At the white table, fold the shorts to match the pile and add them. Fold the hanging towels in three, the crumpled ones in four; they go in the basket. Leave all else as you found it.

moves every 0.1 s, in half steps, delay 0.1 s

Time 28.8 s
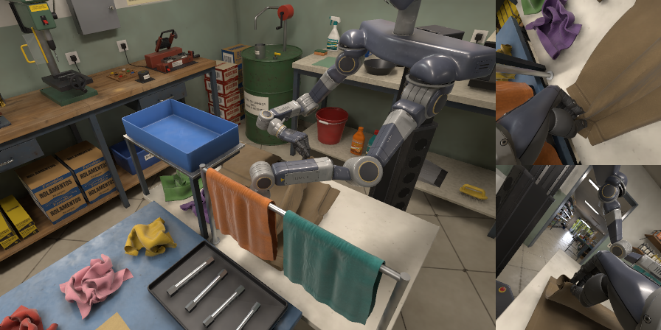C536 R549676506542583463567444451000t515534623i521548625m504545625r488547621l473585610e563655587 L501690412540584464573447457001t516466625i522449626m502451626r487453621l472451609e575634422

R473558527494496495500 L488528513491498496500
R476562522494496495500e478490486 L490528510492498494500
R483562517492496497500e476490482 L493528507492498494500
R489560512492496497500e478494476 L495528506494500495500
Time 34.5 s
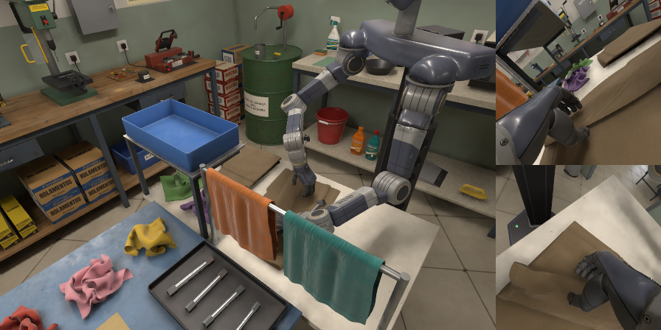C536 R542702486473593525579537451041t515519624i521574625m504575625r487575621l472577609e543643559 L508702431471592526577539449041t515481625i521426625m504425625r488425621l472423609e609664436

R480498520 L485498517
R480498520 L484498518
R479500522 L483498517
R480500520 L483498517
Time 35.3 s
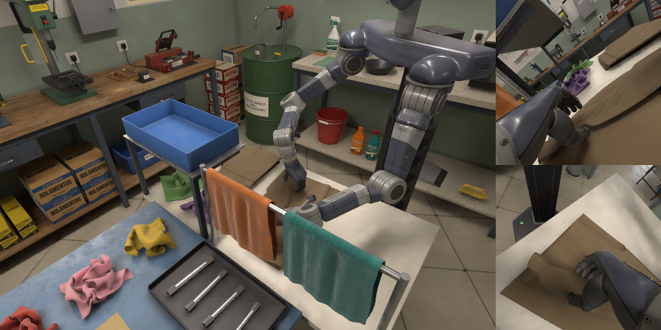C536 R533702494473593525579536451041t515519624i521574625m504575625r487575621l472577609e543643565 L501702438471592526577539449041t515481625i521426625m504425625r488425621l472423609e605663436

hold
R500500503
L502500501
hold
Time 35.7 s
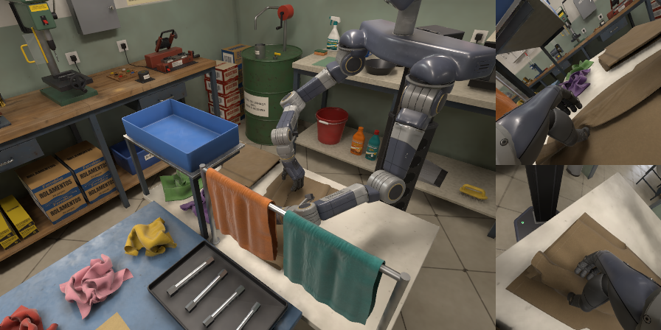C536 R532702496473593525579537451041t515519624i521574625m504575625r487575621l472577609e543643566 L500702439471592526577539449041t515481625i521426625m504425625r488425621l472423609e605663436

R502498501
hold
hold
R496498505 L496498505
R491500509e494492505 L493498510t500499500
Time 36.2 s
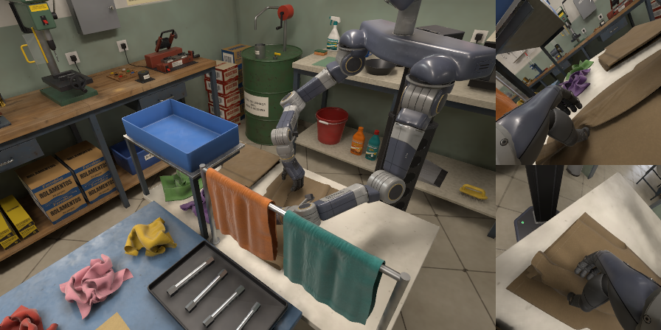C536 R532702496473593525579537451041t515519624i521574625m504575625r487575621l472577609e543643566 L500702439471592526577539449041t515481625i521426625m504425625r488425621l472423609e605663436

R487500515 L489498512
R483498517 L485498514
R480498520 L483498517
R479500522 L480498520
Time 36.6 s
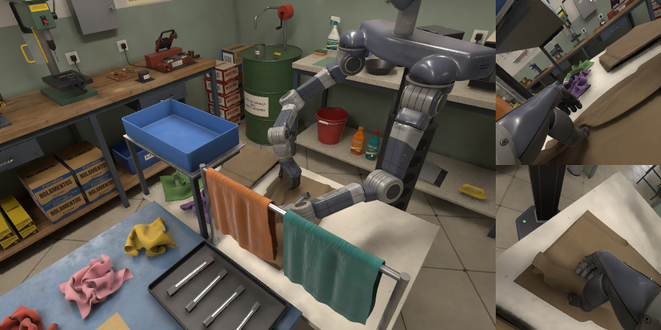C536 R528702499473593525579537451041t515519624i521574625m504575625r487575621l472577609e542642568 L496702442471592526577539449040t515481625i521426625m504425625r488425621l472423609e603662436

R479500522 L480498520e483490493
R479498522 L482498519
R479498522 L481498516
R479500522 L482498519
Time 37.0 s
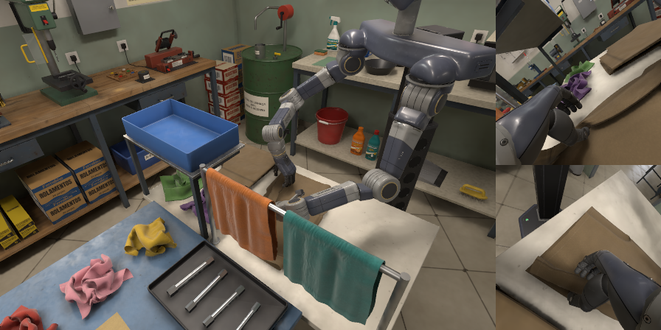C536 R523702503473593525579536451041t515519624i521574625m504575625r487575621l472577609e542641570 L492702445471592526577539449040t515481625i521426625m504425625r488425621l472423609e600661435

R478500521 L480498520
R476498522 L480498518
R479498522 L483498517
R483498517 L485500517
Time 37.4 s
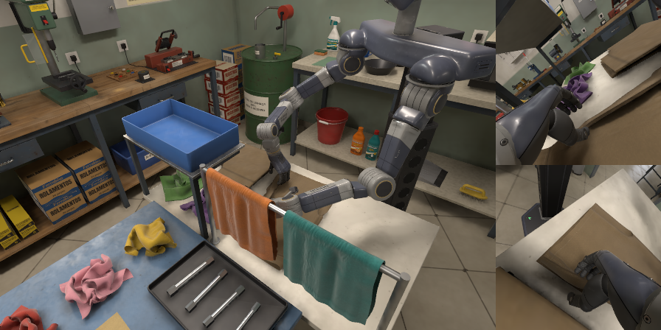C536 R518702508473593525579536451041t515519624i521574625m504574625r487575621l472577609e542640573 L487702449471592526577539449040t515481625i521426625m504425625r488425621l472423609e596659436

R487498515 L488498513
R490500510 L491498509
R496500505 L496498505
hold
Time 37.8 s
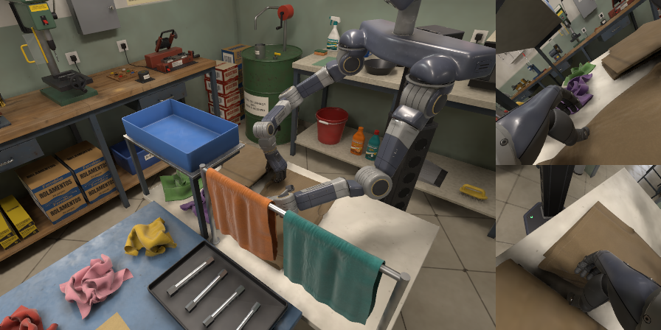C536 R515702511473593525579536451041t515519624i521574625m504575625r487575621l472577609e542640574 L484702452471592526577539449040t515480625i521426625m504425625r488425621l472423609e593658436

R502498501
hold
hold
hold
R503500500
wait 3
R500498503t500492500i500509500m500509500r500509500l500508500 L502496501t500508500i500492500m500492500r500492500l500492500
R496498505t500490500i500510500m500510500r500510500l501507501 L502494501t500510500i500490500m500491500r500490500l500490500
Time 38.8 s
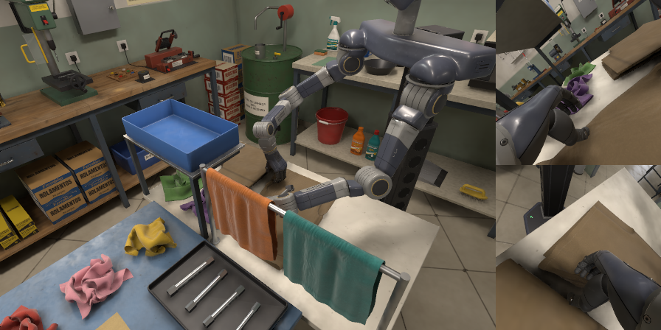C536 R515702511473593525579537451041t515519624i521575625m504575625r487575621l472578609e542640574 L484702452471592526577539449041t515481625i521426625m504425625r488425621l472423609e593658436

R493498507t500492500 L502492501
R490498510l500503500 L502490501
R491498513 L500490503
R491498513 L500490503
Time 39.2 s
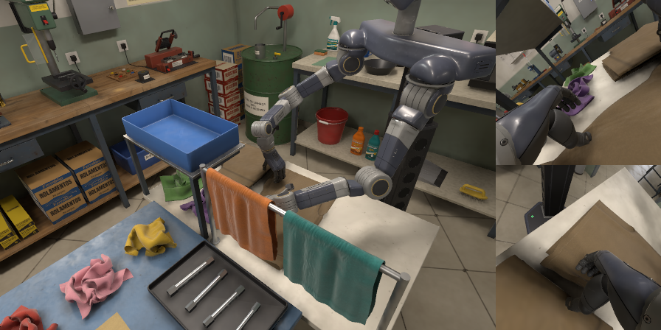C536 R513702512473593525579537451060t515510624i521584625m504584625r487585621l473586609e541639575 L484701452471592526577539449059t515490625i521416625m504416625r488416621l472413609e593658436

R493498510 L500490503
R495498506 L502490501
R496490505 L508484499
R496480505 L514474498
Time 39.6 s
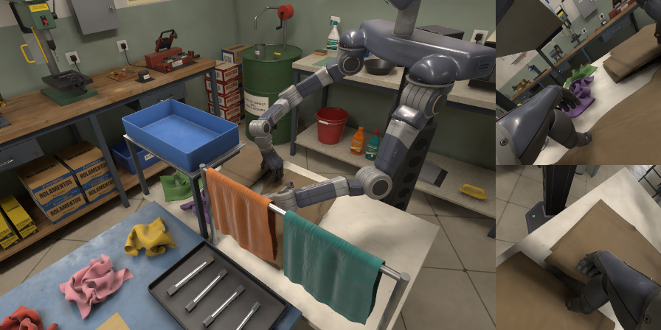C536 R511701514473593525579536451060t515509624i521584625m504584625r487585621l473587609e541639576 L484699452471592526577539449059t515490625i521416625m504416625r488416621l472413609e593658436

R495470506 L521462498
R494464508e488480506 L528452496
R496464505 L531456495
R499466502 L532464493
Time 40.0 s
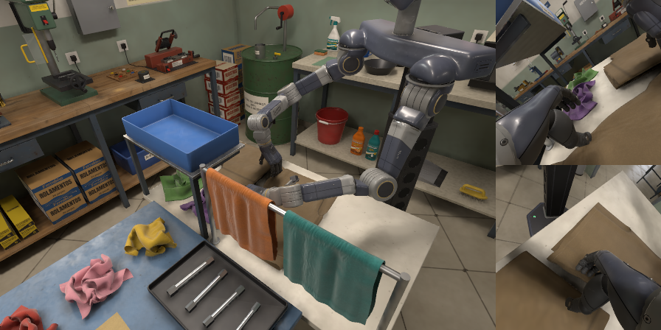C536 R510695515472593525579537451060t515509624i521584625m504585625r487585621l473587609e540637577 L489690451471592526577539449059t515490625i521416625m504416625r488416621l472413609e597659435

R499470502 L533472492
R500472500500504500500 L533476492500498497500
R501474498497506500500 L533476492500496497500
R501474498496508499500 L532476493500496497500
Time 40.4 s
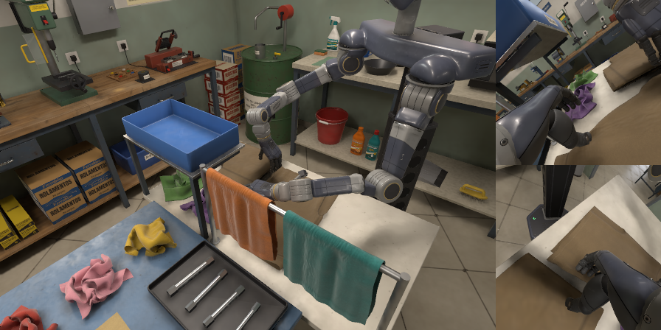C536 R510689515473593525578536450060t515509624i521584625m504585625r487585621l473587609e539634578 L496684449471592526578538450059t515490625i521416625m504416625r488416621l472413609e602662436

R500476500497510498500 L532478493498494496500
R500476497497510498500 L533480492498494496500
R501476496494512498500 L533482492498494496500
R501476496494514498500 L533482492496492495500
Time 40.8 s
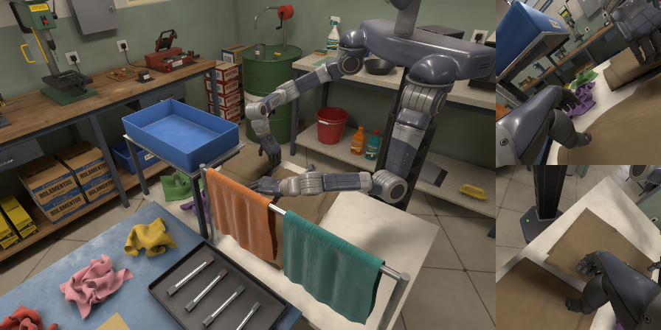C536 R509683515476594524575534443060t515509624i521584625m504585625r487585621l473587609e538633579 L503680447472593523581536453059t515490625i521416625m504416625r488416621l472413609e607664438

R501478496494516498500 L533482492497490493500
R499480494492518497500 L533482492497490493500
R500480493491520496500 L534484490496488492500
R499480492490522497500 L533486492496488492500
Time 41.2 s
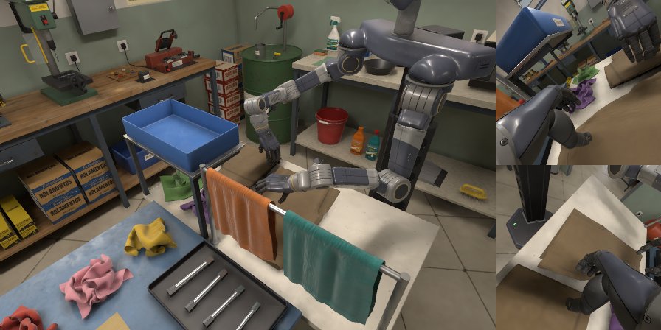C536 R509679513481596522568529432060t515509624i521584625m504585625r487585621l473587609e539634580 L510676445475595519586531459059t515490625i521416625m504416625r488416621l472413609e612665440

R501482491490524497500e505502511 L533486492496488492500
R501484491491526496500 L533488489495486489500
R500484490491526496500 L533490489495484489500
R502486487488528496500 L533490489495484489500
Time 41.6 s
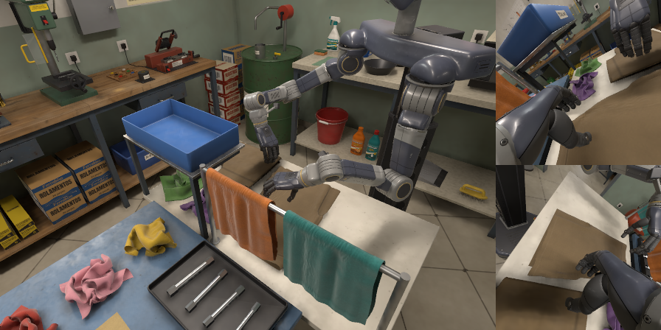C536 R509675511488598517554521419060t515509624i521584625m504585625r487585621l473587609e540635582 L517674443480597513592523467059t515490625i521416625m504416625r488416621l472413609e615667442

R503488485486530495500 L534490490495484489500
R505490486486530495500 L534492490494482488500
R505490486486532495500 L534492487494480488500
R506492485486534495500 L533494489494480488500
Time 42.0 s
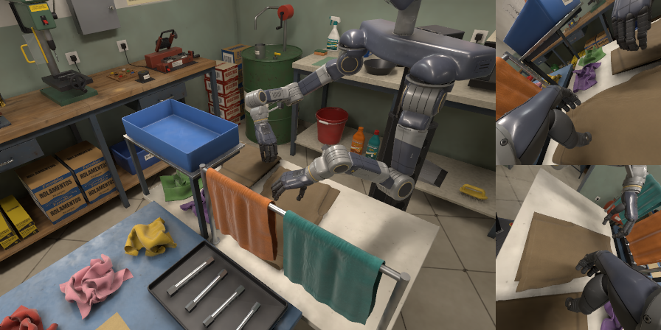C536 R510673507494599509535511407060t515509624i521584625m504585625r487585621l473587609e544639584 L524672440487599507597514479059t515490625i521416625m504416625r488416621l472413609e617668445

R505494484486532495500 L531496488494482488500
R505496484488530496500 L528496488494484488500
R508498486490526497500 L524498490495486489500
R507498490492520497500 L516500495496488492500
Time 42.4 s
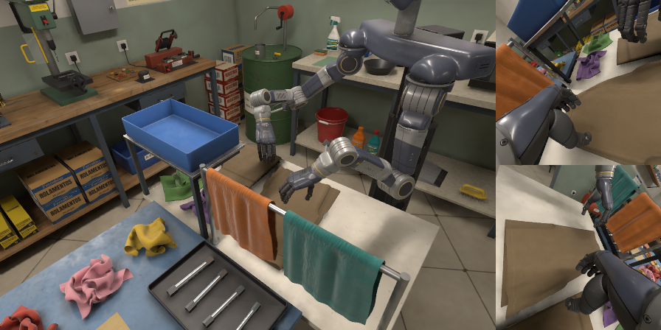C536 R510672504499600501511501401060t515509624i521584625m504585625r487585621l473587609e549644585 L531671437495600502600505492059t515490625i521416625m504416625r488416621l472413609e618668446

R504498495e505504504 L510498497
R501500498497502500500e499498504
hold
R503498500500500500500
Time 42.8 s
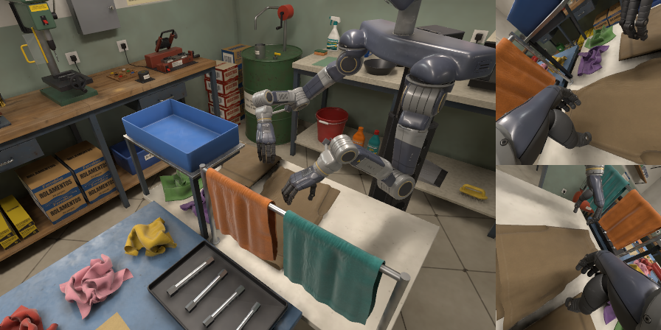C536 R511672502500600497505497400060t515509624i521584625m504585625r487585621l473587609e552646586 L532671436497600500600503496059t515490625i521416625m504416625r488416621l472413609e618668446

R503498500
hold
B499493504
B496482512
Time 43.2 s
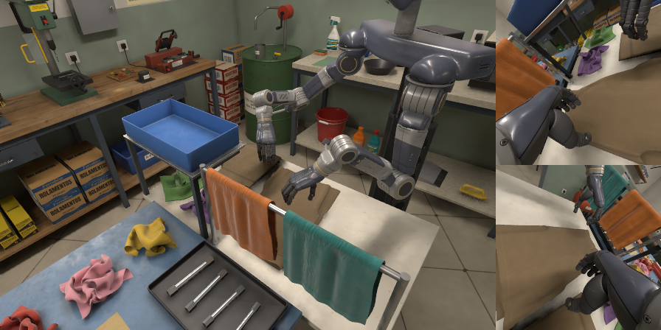C536 R511672502500600498505498400060t515509624i521584625m504585625r487585621l473587609e552646586 L532671436497600500600503496059t515490625i521416625m504416625r488416621l472413609e618668446

B494470521
B492459529
B491449535
B490443539
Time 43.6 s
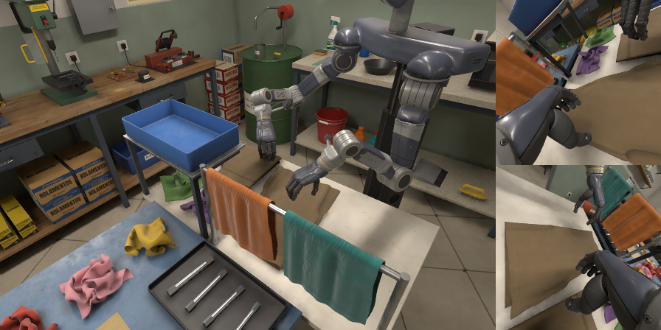C536 R511672508500600498512498401060t515509624i521584625m504585625r487585621l473587609e547646593 L537671444497600500600503503059t515490625i521416625m504416625r488416621l472413609e622668458

B489439541
R500500500 B489438542
B490440542
B490444540
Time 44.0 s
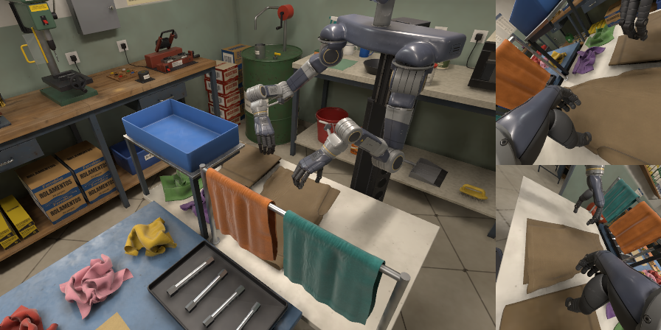C536 R510672520501600498525498403060t515509624i521584625m504585625r487585621l473587609e535646608 L544671460497600499599503516059t515490625i521416625m504416625r488416621l472413609e626668483

B491450535
B492459528
B494470521
B496481513
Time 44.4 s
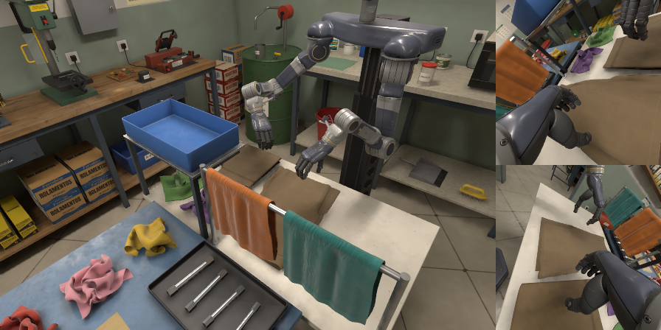C536 R507672530501600497534497406060t515509624i521584625m504585625r487585621l473587609e523646620 L547671473498600499597502526059t515490625i521416625m504416625r488416621l472413609e627668505

B499493506
hold
hold
hold
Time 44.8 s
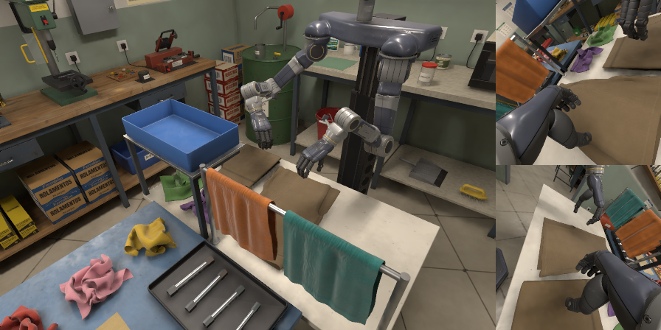C536 R508672529501600498536498407060t515509624i521584625m504585625r487585621l473587609e520646622 L548672473498600499596502527059t515490625i521416625m504416625r488416621l472413609e627668510

hold
hold
hold
hold
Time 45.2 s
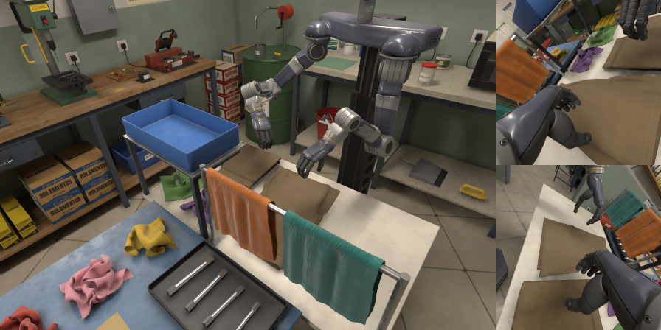C536 R507672530501600498536498407060t515509624i521584625m504585625r487585621l473587609e520646622 L548671474498600499596503527059t515490625i521416625m504416625r488416621l472413609e627668510

hold
hold
R501498488500508500500 L505500494500496500500
R502500474500516500500 L507500483500494500500
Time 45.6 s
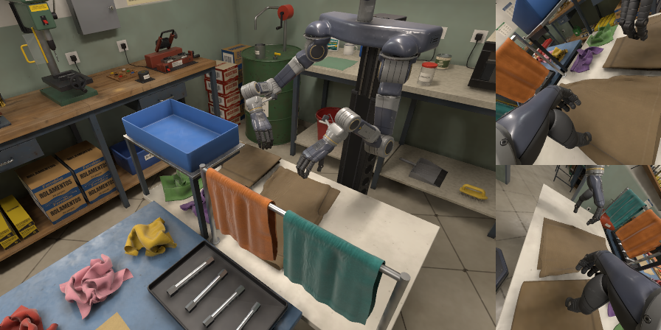C536 R507672529501600498535498406060t515509624i521584625m504585625r487585621l473587609e520646622 L548672473498600499596502528059t515490625i521416625m504416625r488416621l472413609e627668510

R502502460500524500500 L508502471500490500500
R502502450500530500500 L509504464500488500500
R501506444499534502500 L511508461500486500500
R503508441499534502500 L511512461500486500500
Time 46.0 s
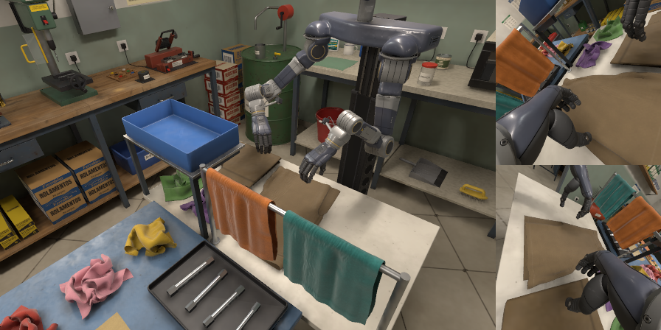C536 R507672520501600498516498401060t515509624i521584625m504585625r487585621l473587609e520646617 L550672467498600499594502535059t515490625i521416625m504416625r488416621l472413609e627668509

R503510441499534502500 L510516463500486500500
R502512442499532502500 L506518465499486502500
R503516445500530500500 L505520466499486502500
R503518445500530500500 L503524468500486500500
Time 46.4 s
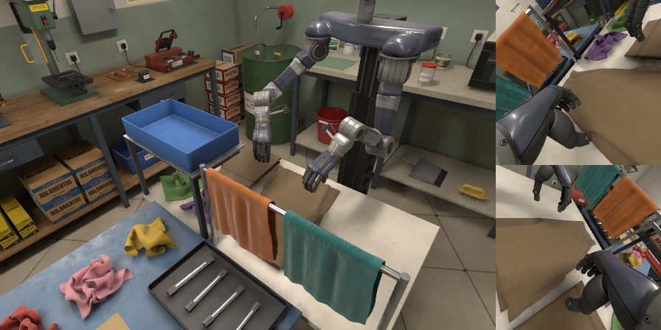C536 R507675507500600498491498400060t515509624i521584625m504585625r487585621l473587609e520647608 L551676458497600499589503545059t515490625i521416625m504416625r488416621l472413609e627668508

R503520445499528502500 L500526473500488500500
R503522448499526502500e504492456 L499526474498488499500
R504524451499524502500e504492456 L496528478498488499500
R504526451497522500500e508494454 L492530480500488500500
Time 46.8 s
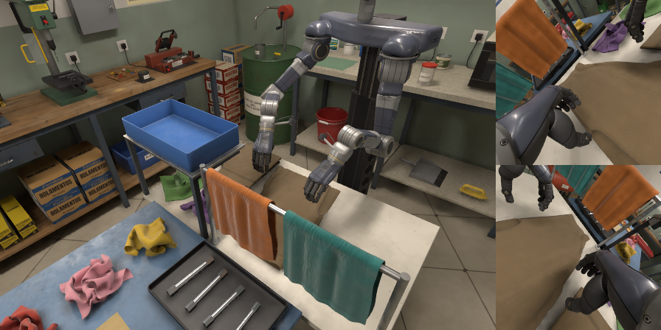C536 R507680494499600498471498404060t515509624i521584625m504585625r487585621l473587609e521645598 L551682452498600499585502553059t515490625i521416625m504416625r488416621l472413609e627668508

R504530451497520500500e512494452 L490532483499488502500
R504536454500520500500 L488534486499488502500
R505546459500518500500 L490542490500490500500
R504552464499514502500 L490544490500492500500
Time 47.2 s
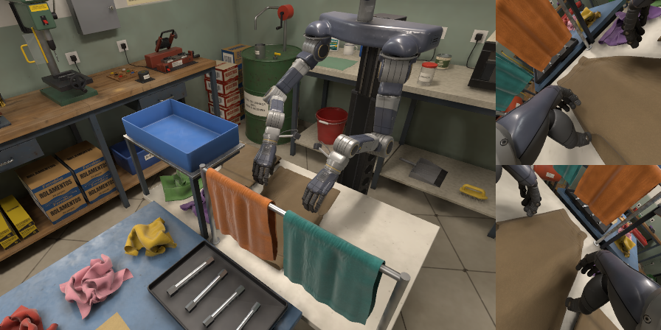C536 R508688483499600499456498410060t515509624i521584625m504585625r487585621l473587609e523644588 L548690448498600499579502561059t515490625i521416625m504416625r488416621l472413609e627668509

R503548472499510502500 L493536493499494502500
R501536481499506502500 L495526494497494500500
R501518491 L498514499
L499504502500500500500
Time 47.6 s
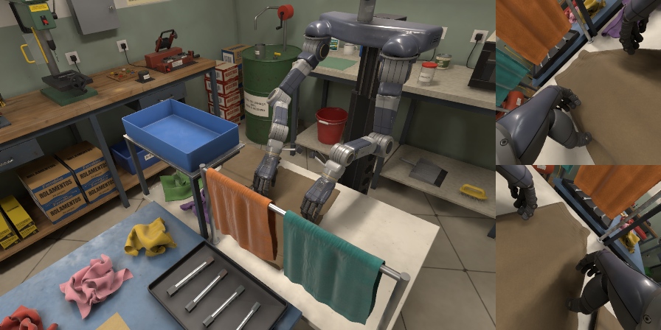C536 R508698478499600499450498413060t515509624i521584625m504585625r487585621l473587609e527644580 L547698446498600498576502565059t515490625i521416625m504416625r488416621l472413609e627668510

L500498503
hold
R500500503
hold
L500500503
L498502503500498500500
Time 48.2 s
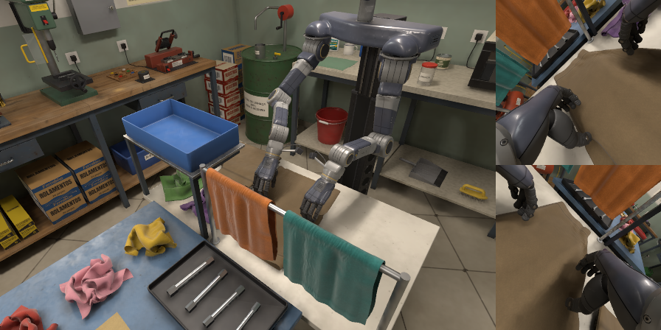C536 R508698477498600498450498413060t515509624i521584625m504585625r487585621l473587609e528644580 L547698446498600499577502564059t515490625i521416625m504416625r488416621l472413609e627668510

L495506506
L493510507500496500500
L494516505
L496516505500498500500
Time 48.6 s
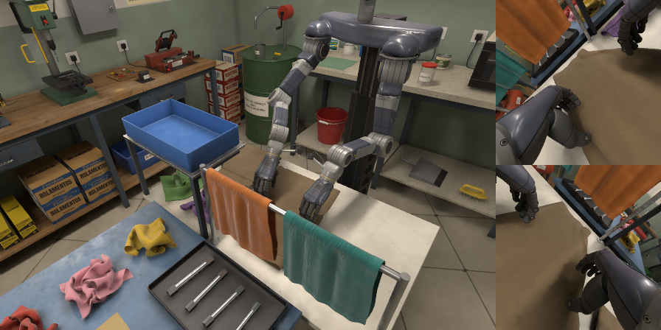C536 R508698477498600498450498413060t515509624i521584625m504585625r487585621l473587609e528644580 L546700446498600499575502566059t515490625i521416625m504416625r488416621l472413609e626668510

L496514505499498502500
L498516503
L500514503
L500510503
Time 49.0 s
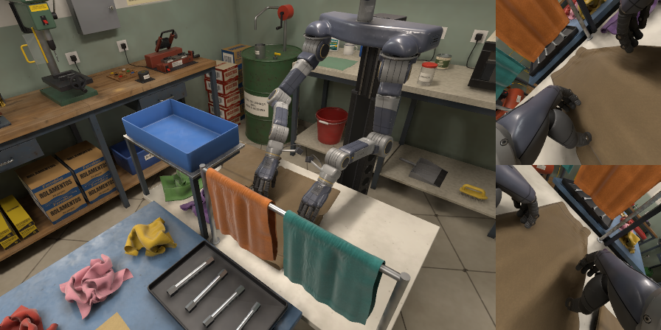C536 R508698477498600498450498413060t515509624i521584625m504585625r487585621l473587609e528644580 L545704447498600498574503567059t515490625i521416625m504416625r488416621l472413609e627668511

L502506501
L504502501
L507500497
L509500494
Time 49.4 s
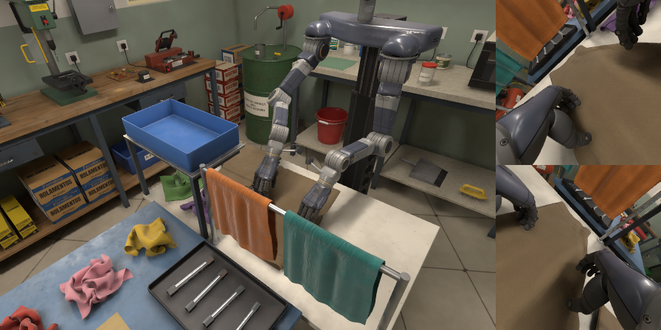C536 R508698477498600498450498413060t515509624i521584625m504585625r487585621l473587609e528644580 L545705447498600498574503567059t515490625i521416625m504416625r488416621l472413609e627668511

L510500493t499501500
L513500492m499499500
L512500494
L508500496
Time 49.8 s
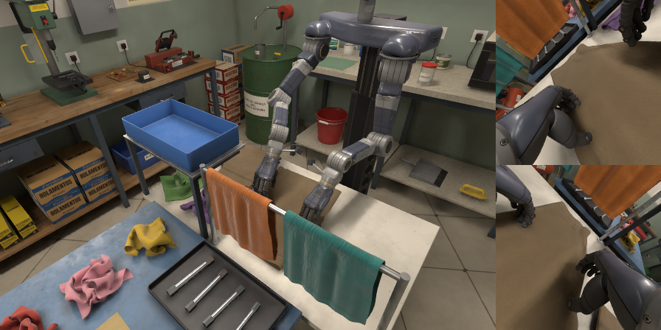C536 R508698477498600498450498413060t515509624i521584625m504585625r487585621l473587609e528644580 L547705445498600498574503567060t516491625i521416625m504416625r488416621l472413609e627668511

L504500498t498501499
hold
Lt497501500
hold
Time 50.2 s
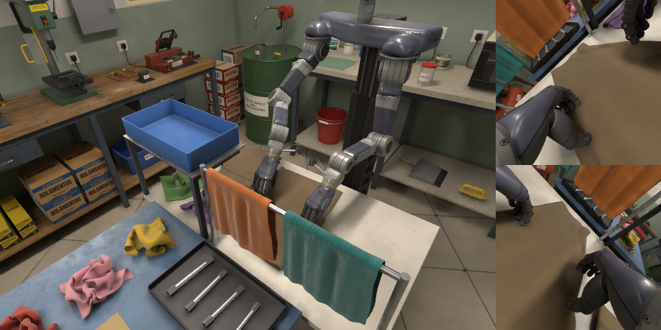C536 R508698477498600498450498413060t515509624i521584625m504585625r487585621l473587609e528644580 L547705444498600499574503567060t515491624i521416625m504416625r488416621l472413609e627668511

hold
Lt498500500
R503500502
R506502502500502500500
R510508500500504500500 Lm501500500
R513512499500504500500
R513516499498504499500
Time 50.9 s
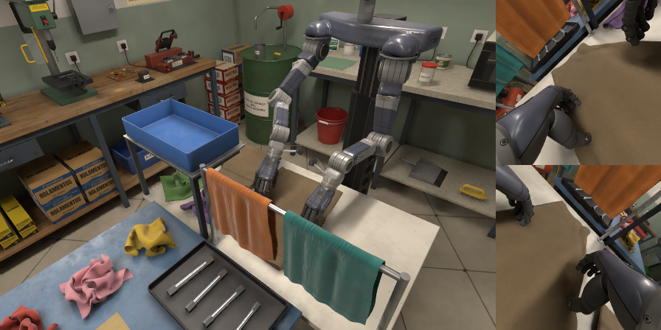C536 R509699477498600498449498414060t515509624i521584625m504585625r487585621l473587609e528644580 L547705444498600498574503567060t515491624i521416625m504416625r488416621l472413609e627668511

R510518503500506500500 L502500501
R508518503500506500500
R504516501 L502502501
R502514501500504500500
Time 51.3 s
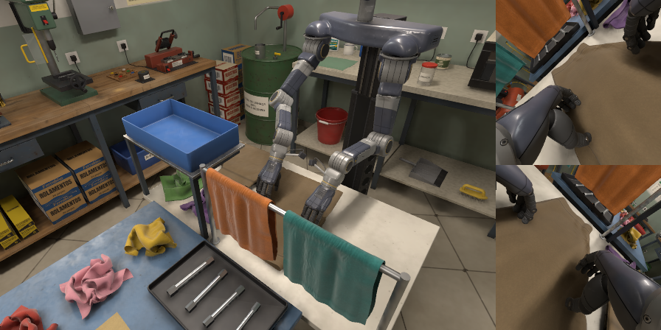C536 R511703477499600498446498416060t515509624i521584625m504585625r487585621l473587609e530645579 L548705444498600498574503567060t515491624i521416625m505416625r488416621l472413609e627668511

R499512502 L502502501t499500500m499500500
R499508502
hold
L502504501
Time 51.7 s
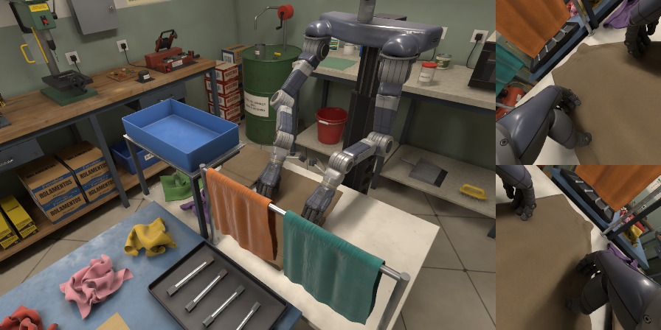C536 R511706477499600498444498417060t515509624i521584625m504584625r487585621l473587609e531646578 L548705444498600498574503567060t515491624i521416625m504416625r488416621l472413609e627668511

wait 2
Rt500506500i500495500m500495500r500495500l500495500 Lt500495500i500505500m500505500r500505500l500504500
hold
Rt500506500i500495500m500495500r500495500l500496500 Li500505500m500505500r500505500l500504500
Rt500505500i500495500m500495500r500495500l500496500 Lt500495500i500505500m500505500r500505500l500504500
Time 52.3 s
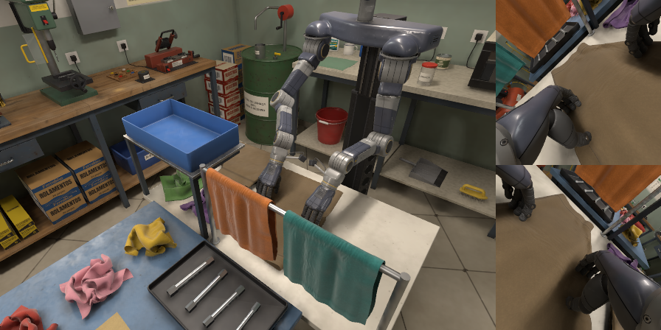C536 R511706477499600498444498417054t515512624i521580625m504581625r487581621l473582609e531646578 L548705444498600498574503567055t515489624i521420625m504419625r488420621l472417609e627668511

Rt500505500i500495500m500495500r500495500l500496500 Li500505500m500505500r500505500l500504500
Ri500495500m500495500r500495500l500496500 Lt500495500i500505500m500505500r500505500l500504500
Rt500505500i500495500m500495500r500495500l500496500 Li500505500m500505500r500505500l500504500
Ri500495500m500495500r500495500l500495500 Lt500495500i500505500m500505500r500505500l500504500
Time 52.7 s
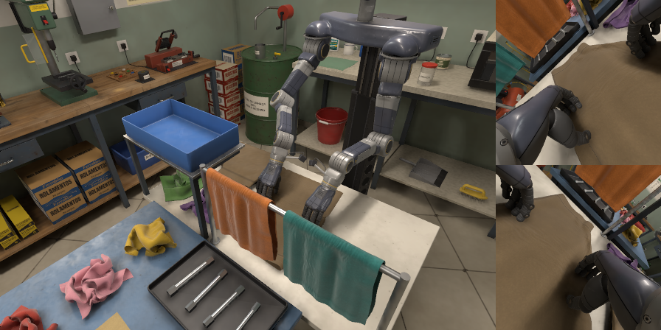C536 R511706477499600498444498417046t515514624i521575625m504575625r487575621l472577609e531646578 L548705444498600498574503567047t515487624i521425625m504424625r488426621l472422609e627668511

Rt500505500i500495500m500495500r500495500l500496500 Lt500495500i500505500m500505500r500505500l500504500
Rt500505500i500495500m500495500r500496500l500495500 Lt500495500i500505500m500505500r500505500l500504500
Rt500505500i500494500m500495500r500496500l500495500 Lt500494500i500505500m500505500r500505500l500504500
Rt500506500i500494500m500495500r500496500l500495500 Li500506500m500506500r500505500l500505500
